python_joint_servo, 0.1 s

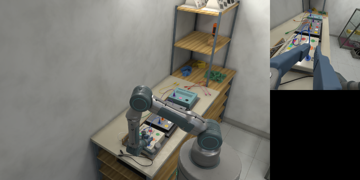R joints -7 56 123 -70 63 9, 387 -164 167, -19 -87 -45, -95 28 -15, 16. Torso joints 337. Base. Camera 125 947 1325, 26 -79 -55, -95 -31 -2
arm.servo_j([-0.127, 0.984, 2.145, -1.226, 1.102, 0.154])
arm.gripper.move(0.016)
torso.move(0.337)
base.move(0.000, 0.000, 0.000)

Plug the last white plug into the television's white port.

arm.servo_j([-0.026, 0.837, 2.157, -1.071, 0.931, -0.016])
